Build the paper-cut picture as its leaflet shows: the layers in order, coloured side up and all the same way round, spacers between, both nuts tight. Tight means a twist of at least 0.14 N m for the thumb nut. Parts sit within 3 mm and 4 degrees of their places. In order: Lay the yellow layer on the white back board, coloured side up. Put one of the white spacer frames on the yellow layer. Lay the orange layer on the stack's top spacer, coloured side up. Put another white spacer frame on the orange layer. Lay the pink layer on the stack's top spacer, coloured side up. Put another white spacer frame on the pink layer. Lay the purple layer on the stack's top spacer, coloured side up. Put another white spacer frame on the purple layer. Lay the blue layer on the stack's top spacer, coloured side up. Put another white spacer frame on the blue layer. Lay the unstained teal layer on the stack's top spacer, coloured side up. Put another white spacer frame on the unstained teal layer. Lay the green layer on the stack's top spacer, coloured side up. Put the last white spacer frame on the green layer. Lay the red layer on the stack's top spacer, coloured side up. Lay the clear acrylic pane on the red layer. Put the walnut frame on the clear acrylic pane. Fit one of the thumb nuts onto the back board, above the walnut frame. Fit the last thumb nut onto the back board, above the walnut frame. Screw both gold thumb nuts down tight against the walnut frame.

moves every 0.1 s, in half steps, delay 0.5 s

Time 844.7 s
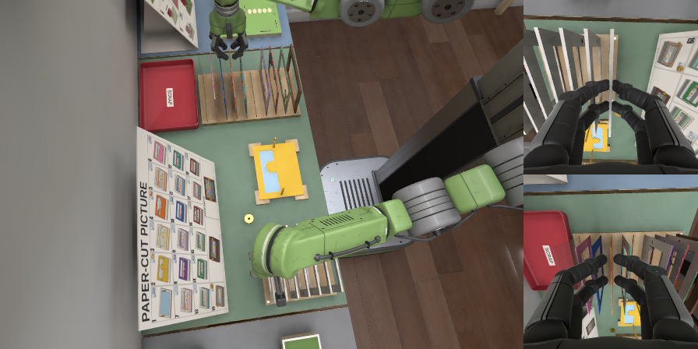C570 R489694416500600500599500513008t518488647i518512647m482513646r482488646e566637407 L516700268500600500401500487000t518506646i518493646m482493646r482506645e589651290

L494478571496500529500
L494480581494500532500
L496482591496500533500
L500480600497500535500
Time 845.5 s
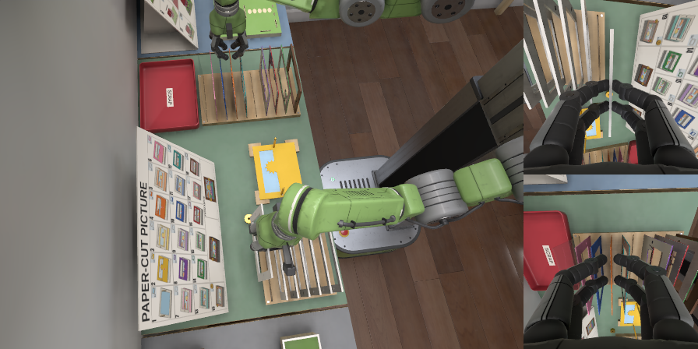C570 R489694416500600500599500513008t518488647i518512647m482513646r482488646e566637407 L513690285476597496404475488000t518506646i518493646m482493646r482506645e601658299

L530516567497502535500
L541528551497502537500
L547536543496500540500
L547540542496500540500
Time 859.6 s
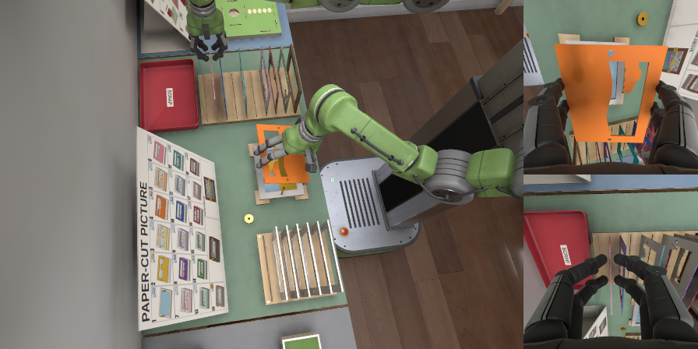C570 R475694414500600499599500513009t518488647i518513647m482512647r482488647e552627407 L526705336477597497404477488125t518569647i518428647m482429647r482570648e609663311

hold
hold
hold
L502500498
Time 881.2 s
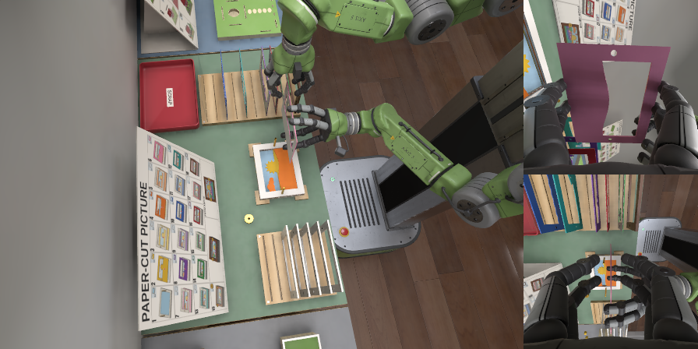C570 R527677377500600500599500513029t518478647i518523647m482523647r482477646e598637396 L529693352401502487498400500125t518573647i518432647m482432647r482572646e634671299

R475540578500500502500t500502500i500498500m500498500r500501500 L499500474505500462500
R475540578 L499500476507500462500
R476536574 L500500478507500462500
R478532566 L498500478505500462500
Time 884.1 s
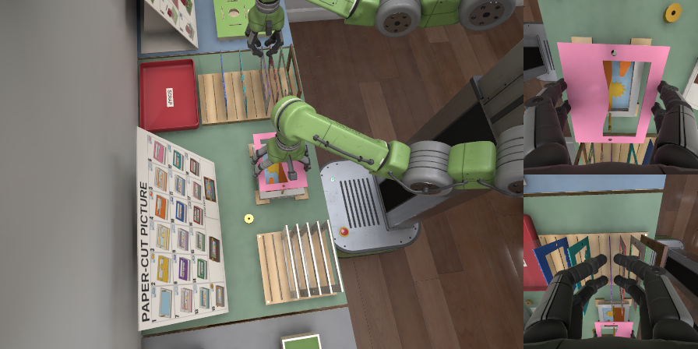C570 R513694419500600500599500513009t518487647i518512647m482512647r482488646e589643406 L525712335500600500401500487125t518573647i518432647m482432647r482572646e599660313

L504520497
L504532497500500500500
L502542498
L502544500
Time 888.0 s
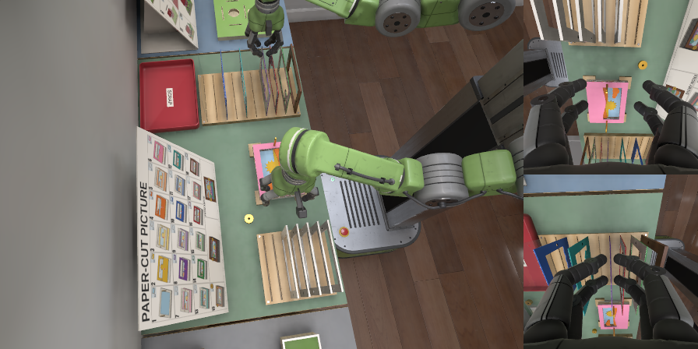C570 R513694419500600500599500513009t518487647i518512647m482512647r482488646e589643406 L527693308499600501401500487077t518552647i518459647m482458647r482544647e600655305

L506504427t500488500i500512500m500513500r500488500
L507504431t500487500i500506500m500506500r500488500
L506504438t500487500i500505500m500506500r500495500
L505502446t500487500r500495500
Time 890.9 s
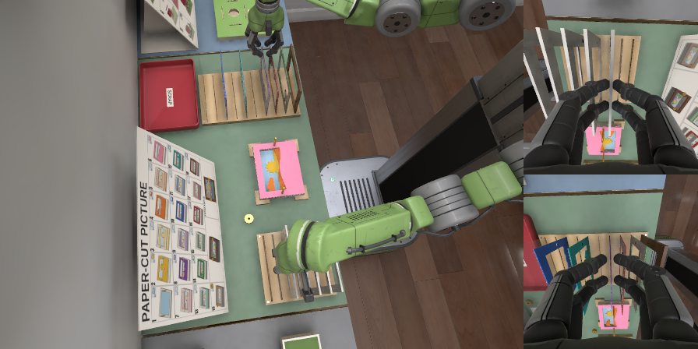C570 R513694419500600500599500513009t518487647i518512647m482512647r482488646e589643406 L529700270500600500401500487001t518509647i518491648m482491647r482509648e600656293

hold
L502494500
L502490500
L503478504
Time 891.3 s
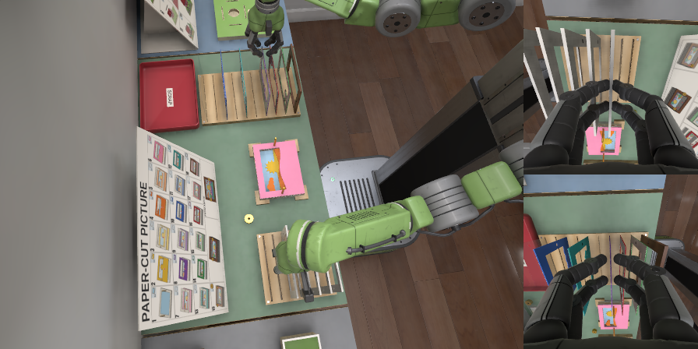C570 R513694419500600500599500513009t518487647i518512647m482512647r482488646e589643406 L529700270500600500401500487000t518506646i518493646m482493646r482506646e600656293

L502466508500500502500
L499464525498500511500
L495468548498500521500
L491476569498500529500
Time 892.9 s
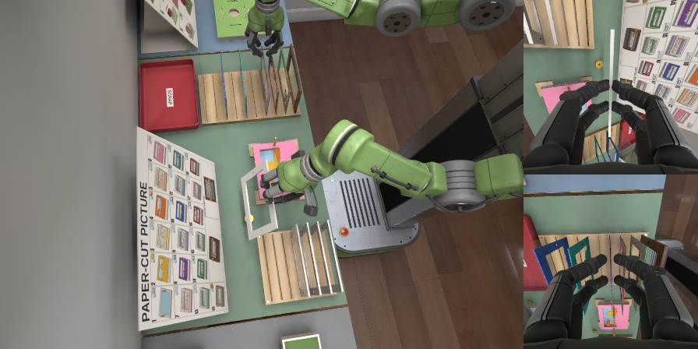C570 R513694419500600500599500513009t518487647i518512647m482512647r482488646e589643406 L515685312448585492416448489000t518506645i518493646m482493646r482506646e618665305

L547542542495502538500
L547542542495500538500
L545542540496500540500
L544544536495502538500
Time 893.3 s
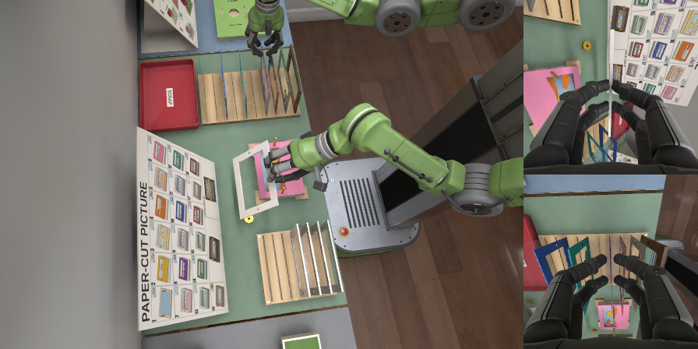C570 R513694419500600500599500513009t518487647i518512647m482512647r482488646e589643406 L519690323428568489432427491000t518506645i518493646m482493646r482506646e636668301

L545546530497502535500
L544544524496502533500
L539542521496500533500
L532534516499500525500
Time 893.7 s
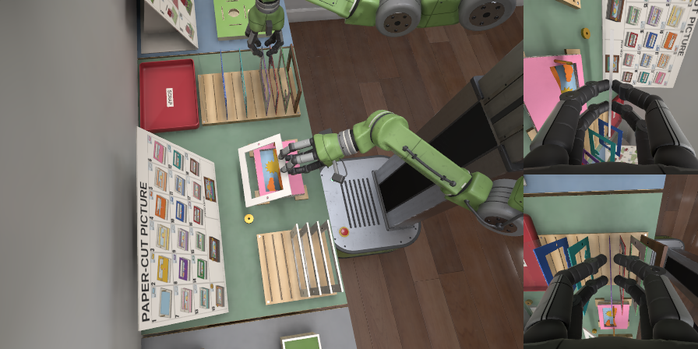C570 R513694419500600500599500513009t518487647i518512647m482512647r482488646e588643406 L529698332412546487455411494000t518506645i518493646m482493646r482506646e644668291

L520520510499500516500
L511510504500500508500
hold
hold
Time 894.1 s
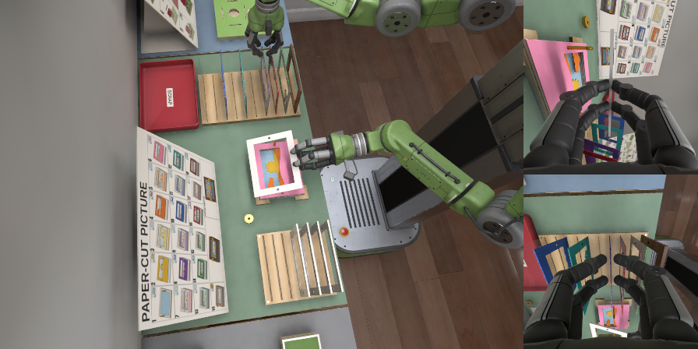C570 R513694419500600500599500513009t518487647i518512647m482512647r482488646e588643406 L538707338403521487479402498000t518506645i518493646m482493646r482506646e641669288

R502506500 L502502500500502500500
R502512500 L502506500
R502520500 L500510500500502498500
R504526497 L500512500501500496500
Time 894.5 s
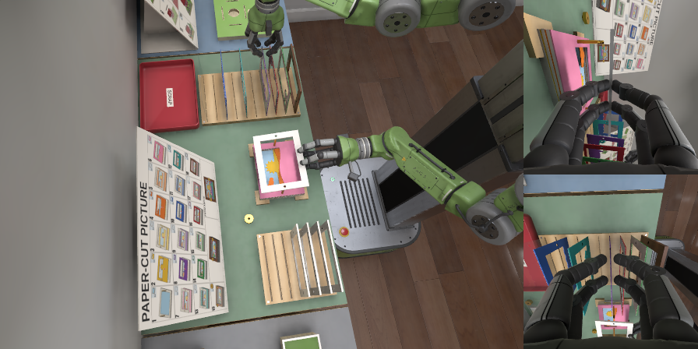C570 R513694419500600500599500513009t518487647i518512647m482512647r482488646e588643406 L541711341401510487490401498000t518506645i518493646m482493646r482506646e639670290

R504524497 L502516500501500494500
R502516500t500503500i500496500m500497500r500502500 L502518500501500494500
Rt500505500i500494500m500495500r500505500 L502522500500500492500
Rt500505500m500495500 L500524500502500489500
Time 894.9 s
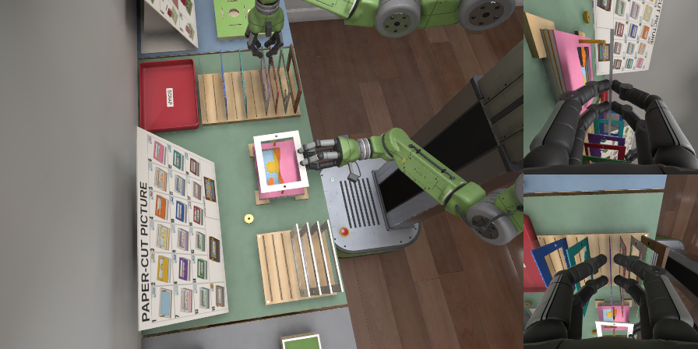C570 R513696420500600500599500513009t518487647i518512647m482512647r482488646e589644406 L541712341401510488490401499000t518506645i518493646m482493646r482506646e639670290

Rt500505500i500494499m500495500r500505500 L500522500502500491500
Rt500501500i500498499m500498500r500503500 L502518500501500494500t500478487i500534478m500533477r500468479
Rt500512494i500481490m500482491r500517491 Lt500492496i500513494m500513494r500488494
Rt500523485i500466477m500467477r500532478 L502502498t500501500i500500501m500500501r500500501
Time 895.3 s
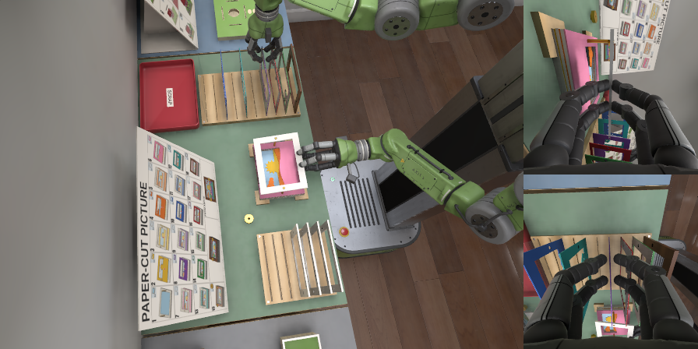C570 R513700419500600500599500513008t518488647i518512647m482512647r482488646e589646406 L541715341402514488486401498000t518506645i518493646m482493646r482506646e639670291

Rt500531478i500457465m500458466r500541467 Lt500501500i500499500m500499500r500501500
Rt500529479i500458466 Lt500501500i500498500m500499500r500501500
Rt500529480i500458467m500460468r500539469 Lt500501499m500499499r500501499
Rr500539470 Li500499499m500499499
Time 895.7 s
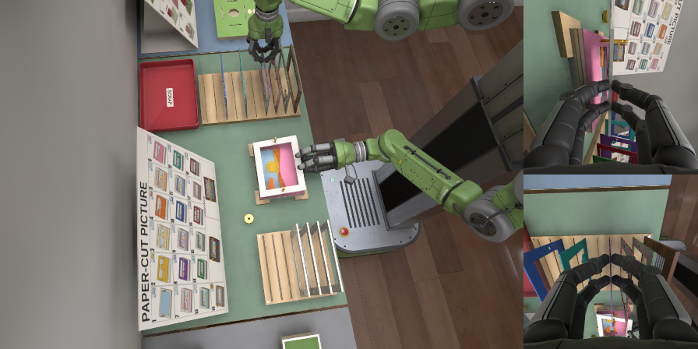C570 R513700419500600500599500513000t518492647i518508647m482508647r482492647e589646406 L541720341403520488480402497000t518506645i518493646m482493646r482506646e638670292

Rt500528481
hold
hold
Lt500499500
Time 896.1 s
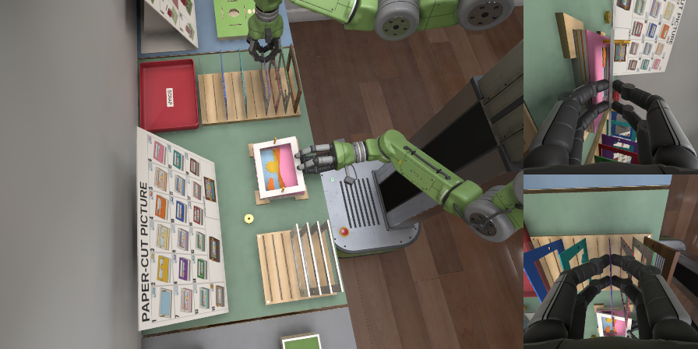C570 R513701419500600500599500513000t518495645i518506646m482506646r482495645e589646406 L541721341403521488479402497004t518510645i518490646m482490646r482509646e638670292

hold
R502494498 L504500499
R502484498 L506500501
R503472495 L508500500
R504462487 L510500500
R507458472502500500500 L512500500
R507454456 L516498501t500505500i500495500m500495500r500506500
R510448439 L521496502t500512501i500489500m500489500r500512500
R512446426 L520492500t500517502i500484501m500484501r500517501
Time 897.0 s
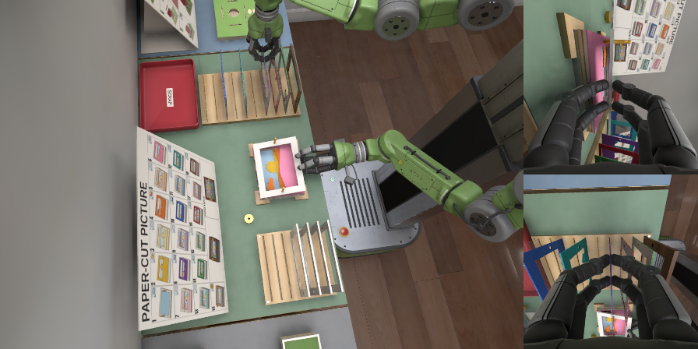C570 R513698419500600500599500513000t518495645i518506646m482506646r482495645e589645406 L541721341403521488479402497003t518509645i518490646m482490646r482509646e638670291

R512450418 L516492497t500519501i500481501m500481501r500519501
R511458414 L512490489t500519500i500481500m500481500r500519500
R512470408 L515482483498500502500t500518500i500481500m500481500r500519500
R516480407 L518476478499500504500t500518500i500481500m500481500r500519500
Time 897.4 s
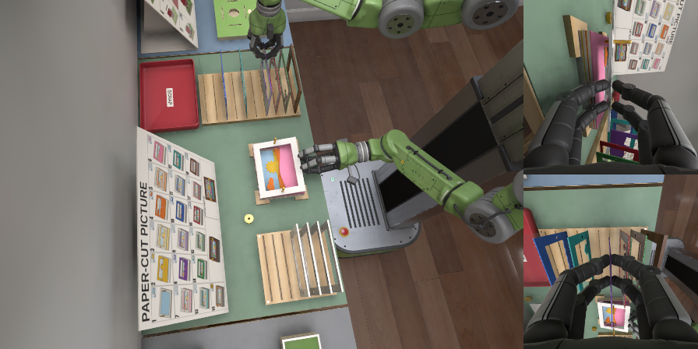C570 R514689412500600501599500513000t518495645i518506646m482506646r482494645e590641403 L544721341403521488479402497008t518512645i518487646m482487646r482512646e638670290

R519486411 L518474478499500506500t500518500i500481500m500481500r500519500
R525490420 L514472481500498508500t500518500i500481500m500481500r500519500
R538494433 L507470486500498510500t500517500i500481500m500481500r500519500
R543496451 L502468489498500511500t500517500i500482500m500482500r500518500
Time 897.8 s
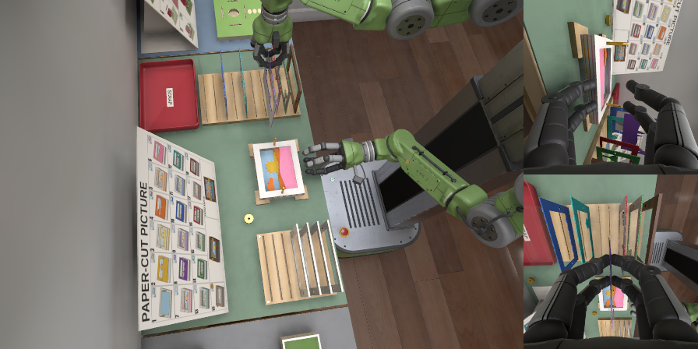C570 R516680397499600501599500513000t518495645i518506646m482506646r482494645e591638400 L547719340403521488479402497047t518532646i518469647m482469647r482531647e639670288

R535498473 L501466494498500511500t500515498i500482497m500482497r500518497
R524500487 L501466496498500511500t500514496i500484494m500484494r500516494
L496466501498500511500t500510496
L492470510498500511500t500508496
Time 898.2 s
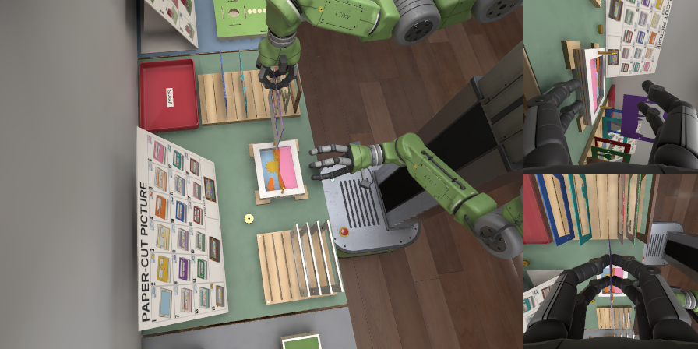C570 R521677376500600501599500513000t518495645i518506646m482506646r482494645e593637394 L550713335402516487484401498100t518558647i518443647m482443647r482557647e641668281

L486476521500500508500t500504498
L482478530t500501499
L480480535498500502500
L481482536498500502500
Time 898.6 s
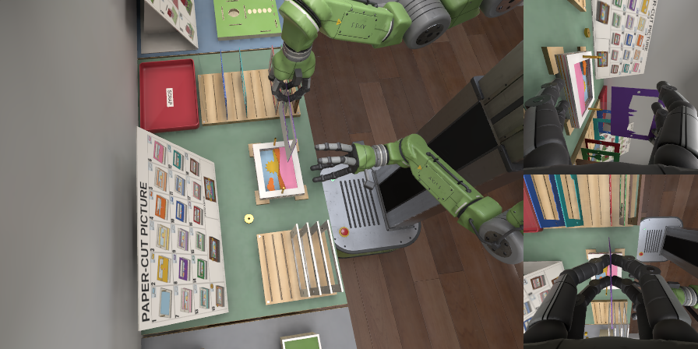C570 R527677371499600501599500513000t518495645i518506646m482506646r482494645e597638393 L550707334401510488490401499126t518576645i518423645m482423645r482577645e642667279

L481484536501500504500
L483484536
L481482536500500502500
L481480536498500502500
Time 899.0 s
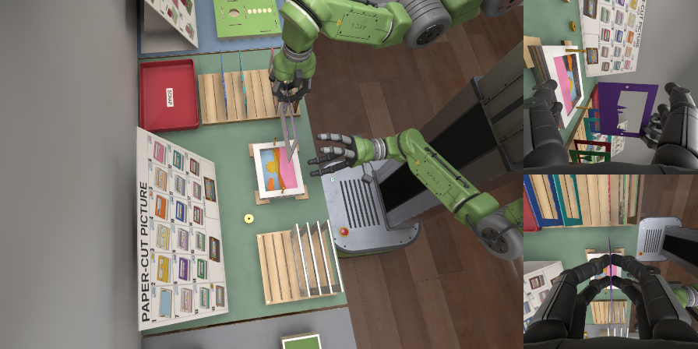C570 R527677371500600501599500513000t518495645i518506646m482505646r482494645e597638393 L547701338401505487495400499126t518583641i518417641m482417641r482582641e641668283

L480482535
R504498499 L484486530500500502500
L490490520
L496492511
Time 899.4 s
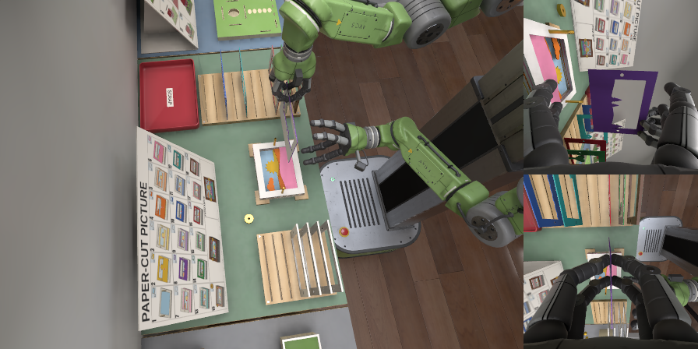C570 R527677371500600501599500513000t518495645i518506646m482506646r482494645e597638393 L542697347401502487498400500126t518583641i518417641m482417641r482583641e637670291

L501496504
hold
hold
L493500497499502504500
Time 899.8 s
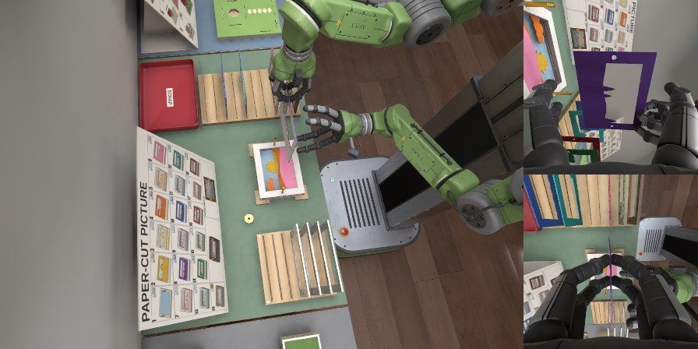C570 R527677371500600501599500513000t518495645i518506646m482506646r482494645e597638393 L537694353401501487499400500126t518583641i518417641m482417641r482583641e634671297

L483500497499502506500t500497502i500502502m500501501r500499501
L475498495499500506500t500498501i500503501r500498501
L471498496501500504500t500492503i500511504m500510504r500490504
L475498497t500498501i500503501m500503502r500497502
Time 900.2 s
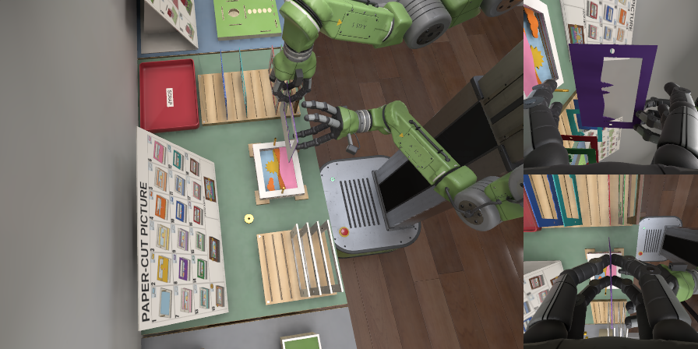C570 R527677371500600501599500513000t518495645i518506646m482505646r482494645e597638393 L537693354401501487499400500126t518583641i518417641m482417641r482583641e634671297

L481498496t500496502i500508504m500508503r500493503
R502498500 Lt500502500i500497500m500498500r500502500
L500498498500500502500
hold
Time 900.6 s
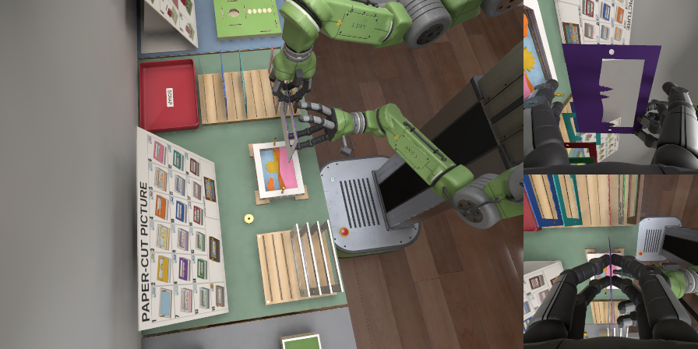C570 R527677371500600501599500513000t518495645i518506646m482506646r482494645e597638393 L532693354401497488503400500126t518579643i518422643m482420643r482580643e633671300

Lt500495502i500510501m500511502r500489502
Lt500489503i500513502
Lt500488502i500508502m500509502
Lt500497501i500504502m500505502r500495502
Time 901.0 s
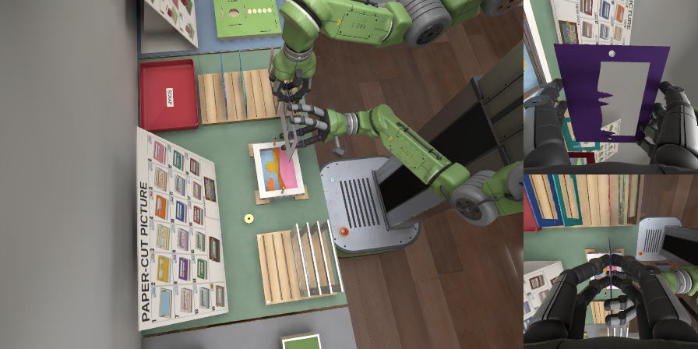C570 R527677371500600501599500513000t518495645i518506646m482506646r482494645e597638393 L529693353401496488504400500126t518578644i518423645m482422644r482578644e633671300

Lt500496502i500516505m500516505r500483505
L502500500t500489505i500529506m500529506r500473506
Lt500483505i500533505m500533505r500467505
Li500530504m500530504r500466505
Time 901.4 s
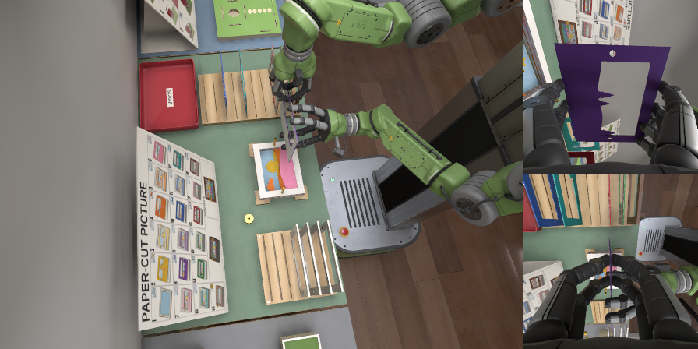C570 R527677371500600501599500513000t518495645i518506646m482506646r482495645e597638393 L529693353401496488504400500126t518571646i518428645m482429645r482571645e633671300

hold
hold
Rt500515492i500476487m500477487r500522488
Rt500499500i500499500m500499500r500501500
Ri500501500m500501500r500499500
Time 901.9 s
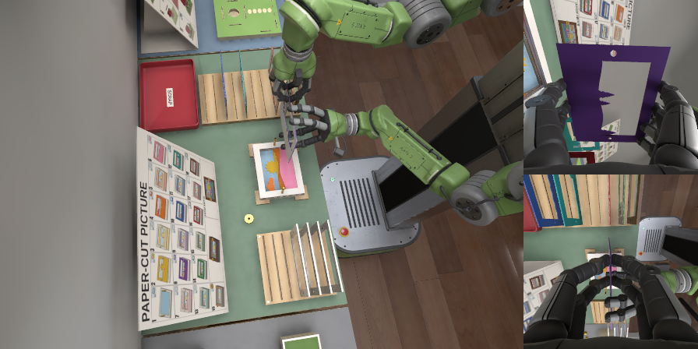C570 R527677371500600501599500513000t518495645i518506646m482505645r482494645e597638393 L529693353401496488504400500125t518572647i518432647m482432647r482571646e633671301

Rt500499500i500501500m500501500r500499500
Rt500499499i500501499m500501499r500499499
Rt500498499i500502499m500502499r500498499
Rt500491500i500510499m500510500r500491500
Rt500486501i500516500m500515501r500484501
Ri500512501r500488501
hold
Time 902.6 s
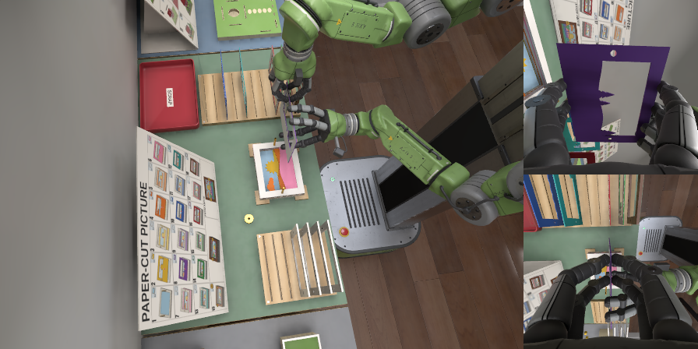C570 R527677371500600501599500513001t518492646i518508647m482508646r482491646e597638393 L529693353401496488504400500125t518572647i518432647m482432647r482571646e632671301

hold
hold
hold
hold
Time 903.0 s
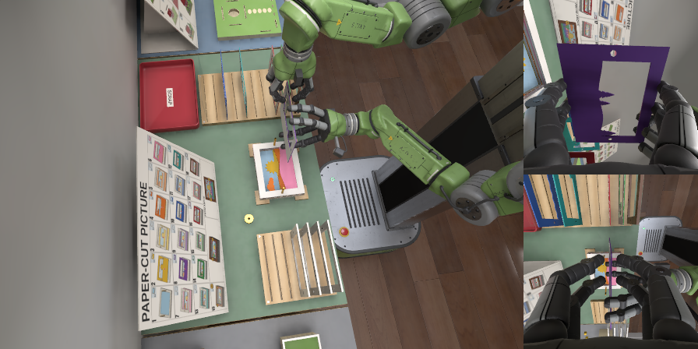C570 R527677371500600501599500513026t518479646i518521646m482520646r482479646e597638393 L529693353401496488504400500125t518572647i518432647m482432647r482571646e633671301

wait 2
R503498504
R500498512
R498498529 L502498500500500498500
R496498550498500500500 L502498498501500494500
R488498562t500504500i500495500m500495500r500504500 L502498491502500487500
R478502566 L501498484504500477500
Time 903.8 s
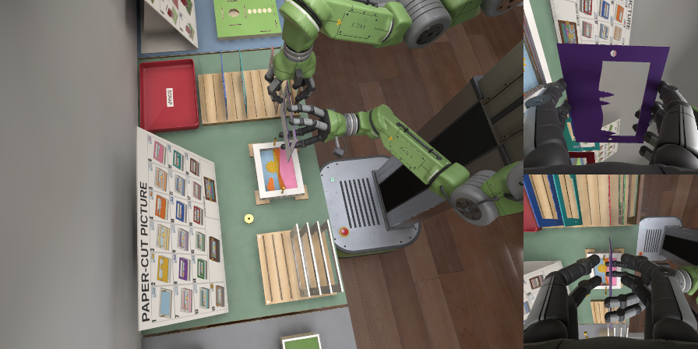C570 R527677371500600501599500513029t518478646i518523647m482523647r482477646e597638393 L529693353401496488504400500125t518572647i518432647m482432647r482571646e633671301

R463510560t500504500m500495500r500504500 L502498479504500469500i500528504m500529504r500465505
R447518553i500495498m500495498r500504499 L502496477504500467500
R435524550t500508497i500487495m500487495r500513496 L502496477504500467500
R425528552t500501499i500497499m500497499r500502499 L499498476505500464500
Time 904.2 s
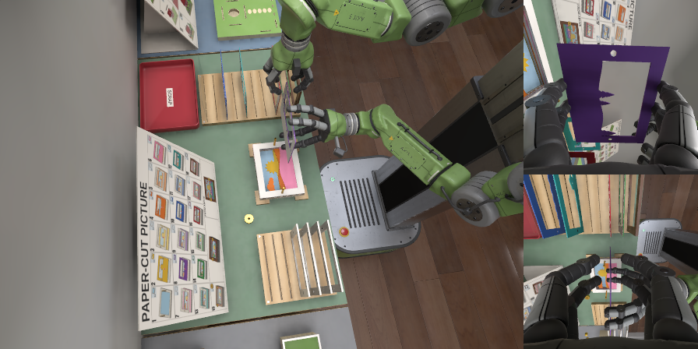C570 R525677380500600500599500513028t518478646i518522647m482522647r482478646e597638396 L529693352401501488499400500125t518572647i518432647m482432647r482571646e633671299

R423530552t500505498i500493498m500493498r500506498 L500498478505500462500
R426528549t500496502i500507503m500507503r500494503 L500496478503498465500
R428526549 L502496477503498465500
R428526549r500495502 L502498477505500464500
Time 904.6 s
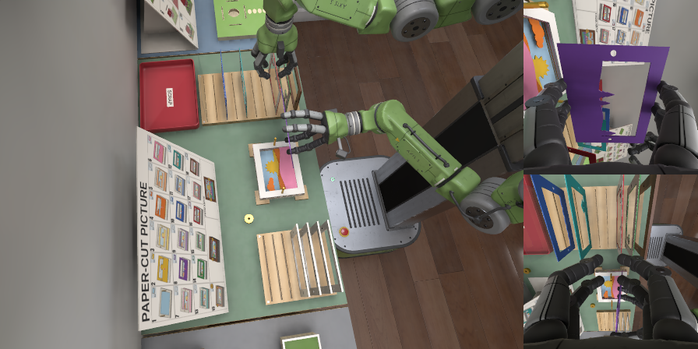C570 R515681393501600500599499513014t518484646i518514645m482514645r482485645e588638398 L529693348404525488475403497125t518572647i518432647m482432647r482571646e637670295

R430526547 L500502480505500464500
R431526544 L496506482505500464500
R442520538 L495508487503500465500
R464512524 L496512491503500465500
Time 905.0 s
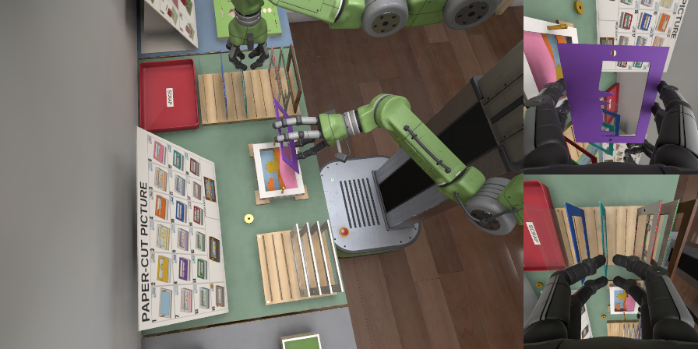C570 R498687404501600500599499513015t518484646i518514646m482515646r482484646e574638402 L529694343414550489450413494125t518572647i518432647m482432647r482571646e638669296

R484504509 L495514493505500464500
L494516491505500464500
R502496498 L494516489505498462500
L494518491503498463500
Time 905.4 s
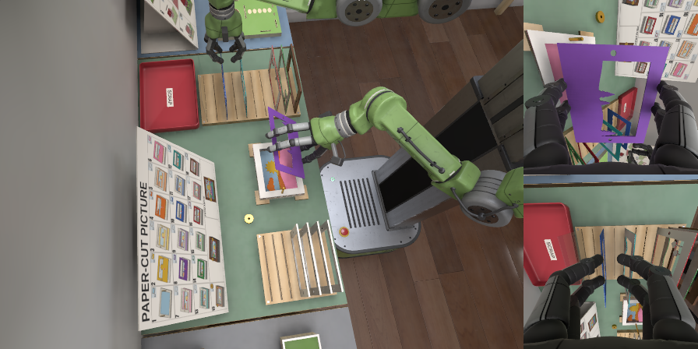C570 R484693413501600500599499513019t518482646i518517647m482517647r482483647e560633406 L528696339430571491429430491125t518572647i518432647m482432647r482571646e634668301

L492516491505500464500
L492518491505500464500
R502498500 L492518491505500464500i500527504m500528504r500464505
L495522493503500465500e438486515
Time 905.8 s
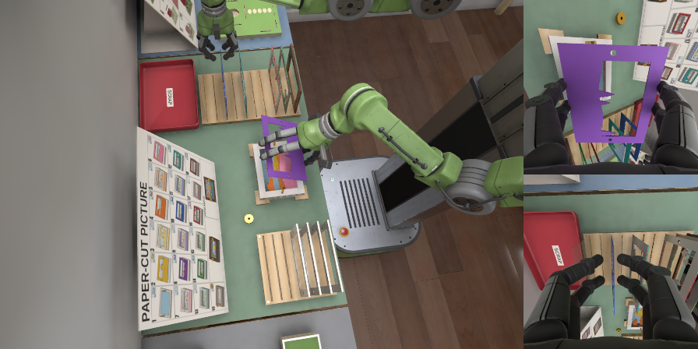C570 R481694415500600500599500513019t518482646i518517647m482517647r482483647e558633407 L527700338452587494413451489125t518572647i518432647m482432647r482571646e623667307

L497524495504500469500e443486511
L499526496503500473500e451486508
L500524498502500479500e462486506
L500516498502500487500e474492503
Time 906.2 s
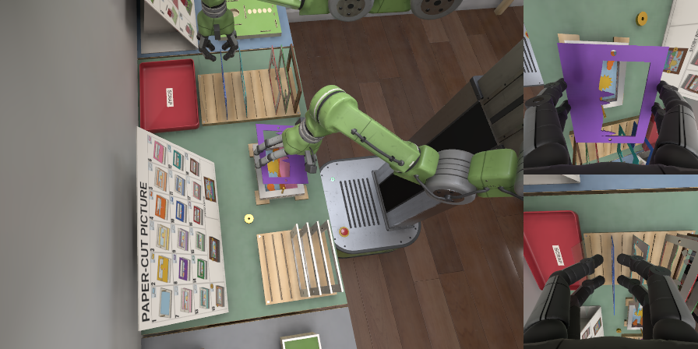C570 R481694415500600500599500513019t518482646i518517647m482517647r482483647e558633407 L526704336473596497404473487125t518572647i518432647m482432647r482571646e614664310

L502508498501500494500e486496501
Le494498501
hold
hold
